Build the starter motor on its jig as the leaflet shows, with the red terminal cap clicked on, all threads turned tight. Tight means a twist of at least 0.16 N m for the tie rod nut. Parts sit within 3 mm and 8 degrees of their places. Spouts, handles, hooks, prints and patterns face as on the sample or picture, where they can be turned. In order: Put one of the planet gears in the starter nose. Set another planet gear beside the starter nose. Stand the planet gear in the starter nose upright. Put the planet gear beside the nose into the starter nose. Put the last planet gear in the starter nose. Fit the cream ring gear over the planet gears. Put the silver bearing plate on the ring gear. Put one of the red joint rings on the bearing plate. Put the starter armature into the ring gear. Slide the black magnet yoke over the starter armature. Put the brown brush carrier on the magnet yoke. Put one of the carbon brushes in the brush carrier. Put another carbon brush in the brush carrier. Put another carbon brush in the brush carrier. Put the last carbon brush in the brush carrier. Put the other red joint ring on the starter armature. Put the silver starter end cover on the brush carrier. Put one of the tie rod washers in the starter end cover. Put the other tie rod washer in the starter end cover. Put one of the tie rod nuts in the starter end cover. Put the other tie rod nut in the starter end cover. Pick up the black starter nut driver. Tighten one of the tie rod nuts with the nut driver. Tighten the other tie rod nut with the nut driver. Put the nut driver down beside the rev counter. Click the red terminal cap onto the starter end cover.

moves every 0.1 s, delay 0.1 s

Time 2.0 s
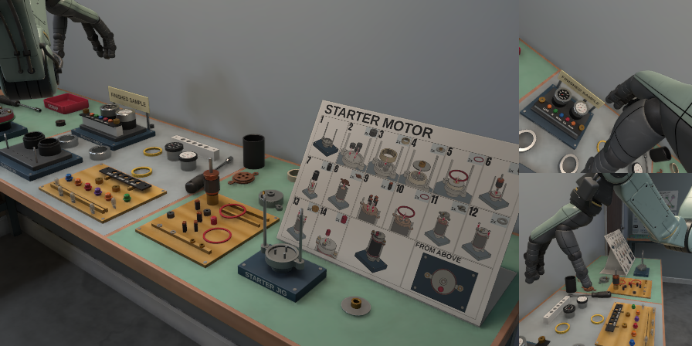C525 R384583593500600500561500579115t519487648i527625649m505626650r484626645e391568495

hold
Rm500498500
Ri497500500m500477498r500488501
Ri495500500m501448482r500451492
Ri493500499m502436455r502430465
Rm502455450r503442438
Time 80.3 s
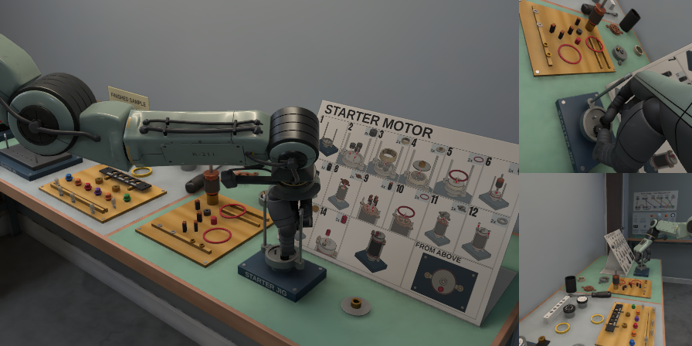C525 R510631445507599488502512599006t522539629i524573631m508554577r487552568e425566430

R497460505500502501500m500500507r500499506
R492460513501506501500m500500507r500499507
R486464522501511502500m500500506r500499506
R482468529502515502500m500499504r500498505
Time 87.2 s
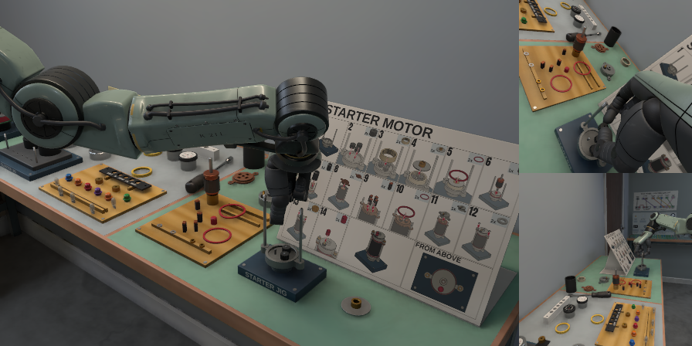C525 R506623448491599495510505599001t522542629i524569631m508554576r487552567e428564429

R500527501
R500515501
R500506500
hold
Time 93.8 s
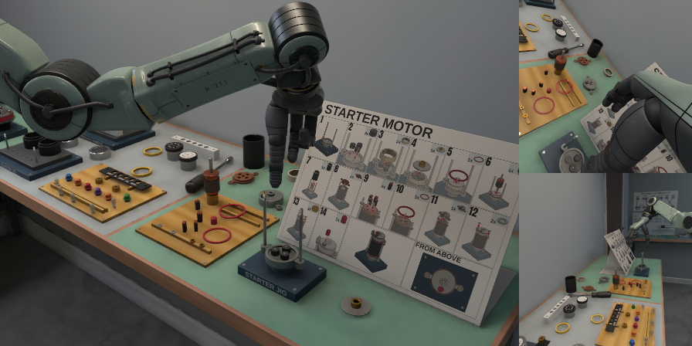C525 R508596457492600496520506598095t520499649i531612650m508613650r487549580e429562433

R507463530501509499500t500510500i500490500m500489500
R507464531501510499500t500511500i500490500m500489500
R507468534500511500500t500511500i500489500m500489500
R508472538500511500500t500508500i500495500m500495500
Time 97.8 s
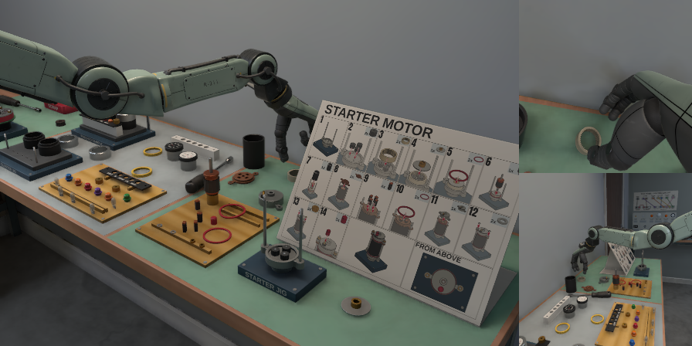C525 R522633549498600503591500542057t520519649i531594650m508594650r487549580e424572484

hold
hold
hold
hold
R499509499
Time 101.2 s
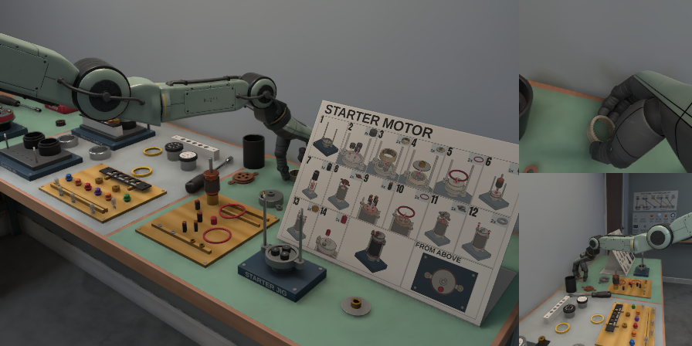C525 R522645548498600503591500542041t520526648i531586650m508586649r487550570e425573485

R500500500r500501498
hold
hold
hold
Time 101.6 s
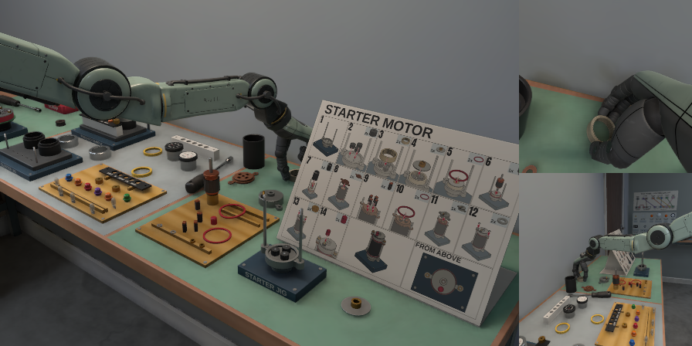C525 R522645548498600503591500542041t520526648i531586650m508586649r487552567e425573485

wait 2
R500493500
R500486500
R500484500
R499487499
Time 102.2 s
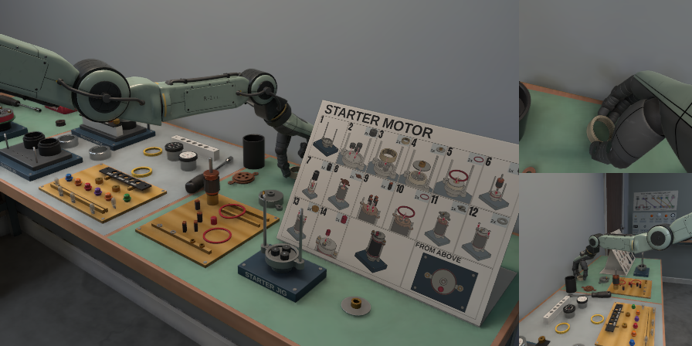C525 R522641548498600503591500542041t520526648i531586650m508586649r487552567e424575484

R500492499
hold
hold
hold
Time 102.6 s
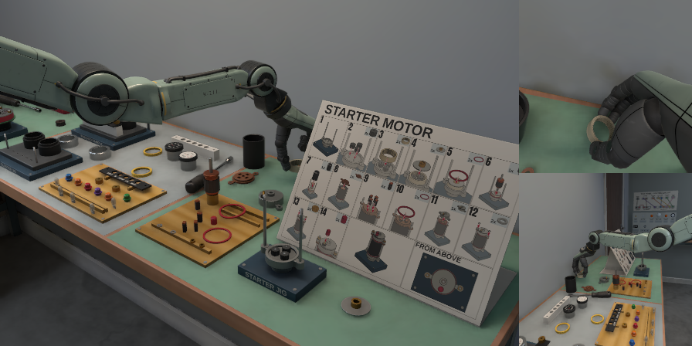C525 R522638548498600503591500542041t520526648i531586650m508586649r487552567e424575484

R500498500
R499492500e499492500
R500484500e499483500
R500477500e500479500
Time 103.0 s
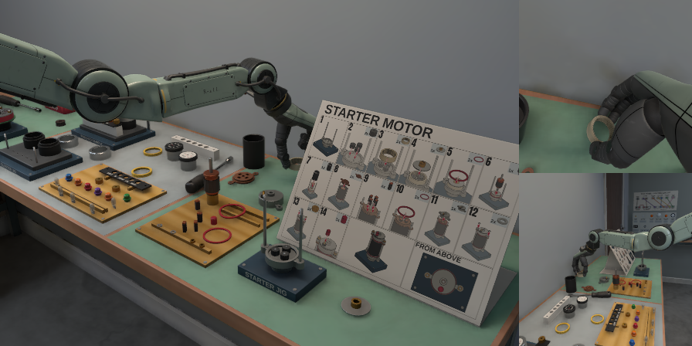C525 R522636548498600503591500542041t520526648i531586650m508586649r487552567e424574484

R499475500e499480500
R500476500e499480500
R500479500e500480500
R500481500e500480500
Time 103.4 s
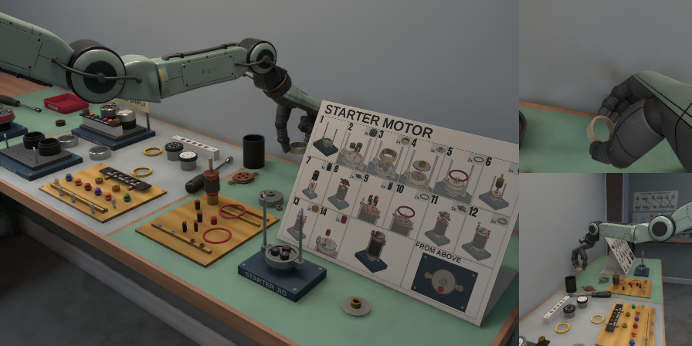C525 R522625548498600503591500542041t520526648i531586650m508586649r487552567e424565484

R500481500e500480500
R500481499e500480500
R500485499e500479500
R500493500e500486500
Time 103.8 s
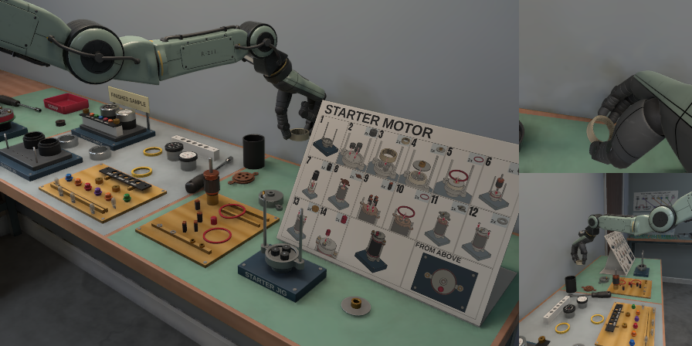C525 R522616548498600503591500542041t520526648i531586650m508586649r487552567e424554484

hold
hold
hold
hold
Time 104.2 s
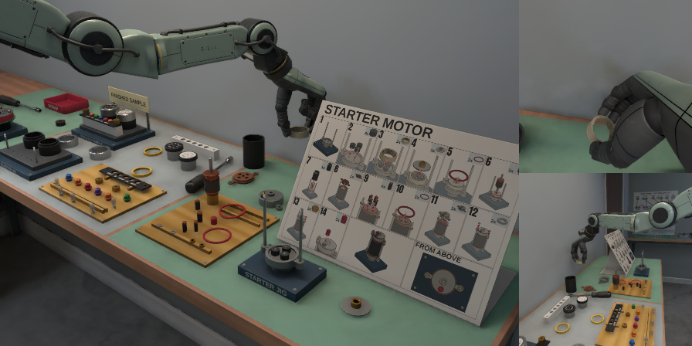C525 R522616548498600503591500542041t520526648i531586650m508586649r487552567e424553484

R499491499
R499482497500499500500
R500471490500497500500
R499464483500495500500
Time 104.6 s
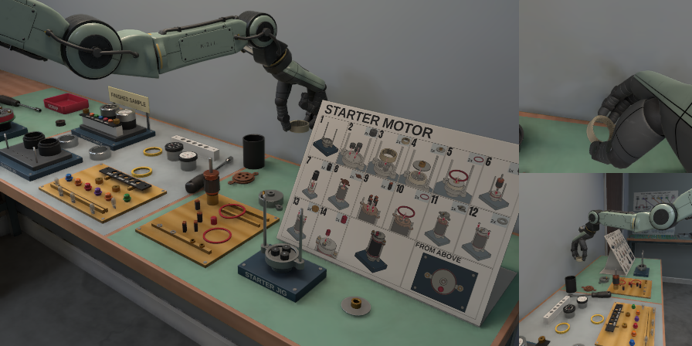C525 R522609546499600503590500544041t520526648i531586650m508586649r487552567e424555483

R498460477500493500500
R498458474500492500500
R498458473500491501500
R499458473499491501500
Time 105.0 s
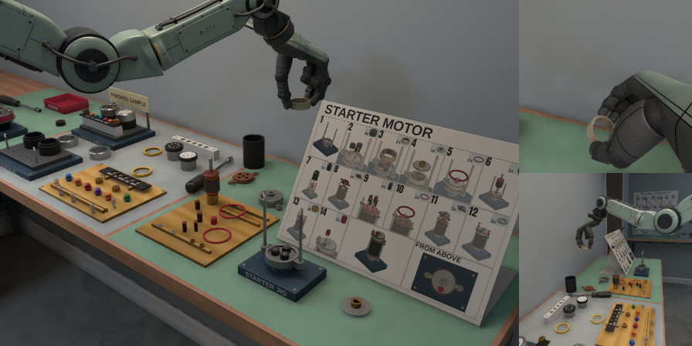C525 R521591536499600503584499554041t520526648i531586650m508586649r487552567e425558476

R499458473499491501500
R498459473500491501500
R498461470500491501500
R497463466500490501500
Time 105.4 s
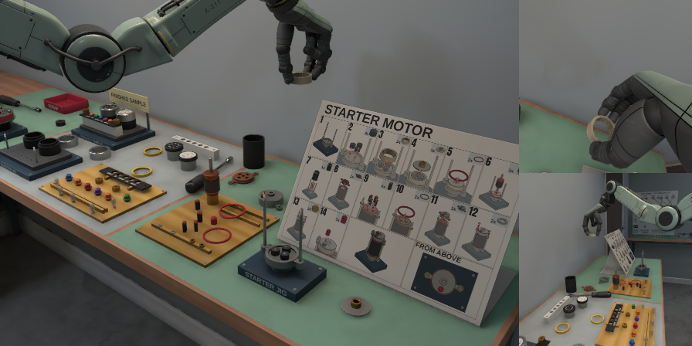C525 R520573524499600503576499565041t520526648i531586650m508586649r487552567e430555470

R497467462500488501500
R496472459500487501500
R496475457500486501500
R495478456500486501500
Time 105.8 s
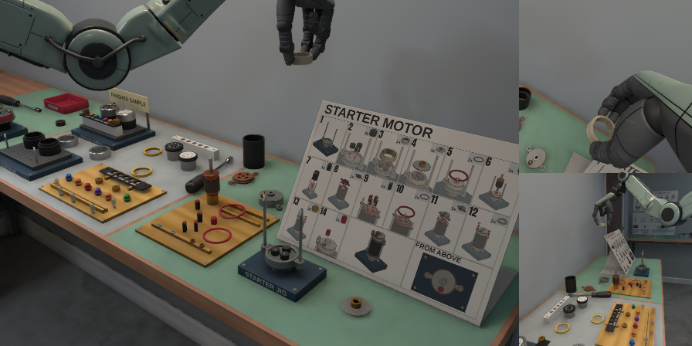C525 R518562509498600503565499576041t520526648i531586650m508586649r487552567e434553463

R494487454499485501500
R494498453499484501500
R493508453500484501500
R493516454500485501500
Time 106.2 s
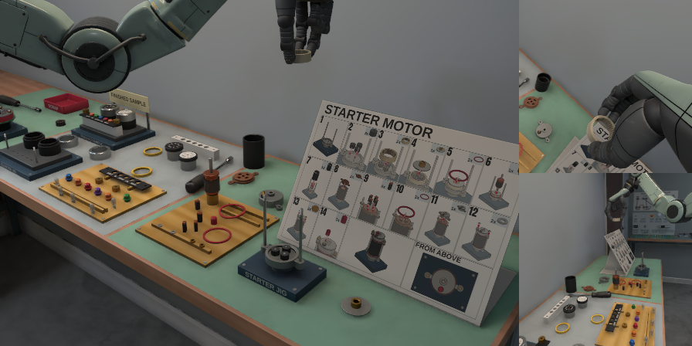C525 R516558489498600501546500589041t520526648i531586650m508586649r487552567e438550451

R493523456500486501500
R493527459500487501500t502512498
R494532464500488501500
R494536469500490500500
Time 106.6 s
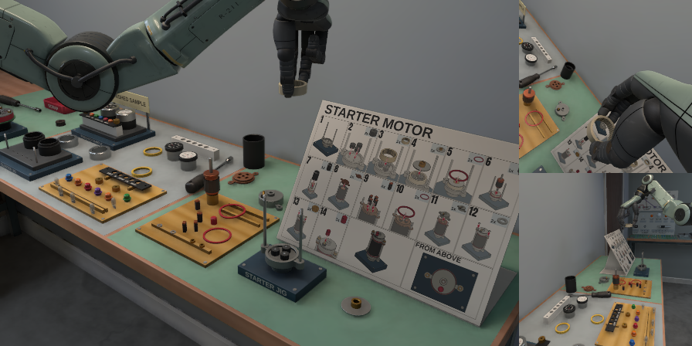C525 R513569470497600501526500597041t520526648i531586650m508586649r487552567e437553439

R494539472500491500500
R494540473499491500500
R494540472499491500500
R494541473500491500500
